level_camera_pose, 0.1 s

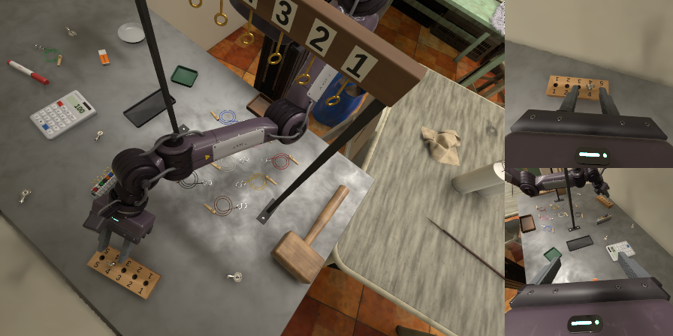R -361 397 656, 32 59 -74, -88 -11 -47, 110. L -213 581 28, -31 71 -63, -89 0 45, 40. Base. Camera 669, 14 92 38, 99 -15 0
R410599414532559426412489453110 L447645257469571437411500545040 B500500500

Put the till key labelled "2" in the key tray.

L446647256468570437411500545037
